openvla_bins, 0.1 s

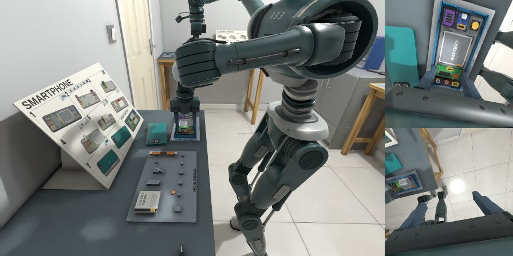R 18 -378 943, 0 86 50, 3 -50 86, 110. L -28 -9 795, 0 86 50, 100 1 -1, 57. Base. Camera 1280, 0 -86 -50

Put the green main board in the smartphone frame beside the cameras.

128 128 128 128 128 128 255 128 128 128 128 128 128 167 128 128 128
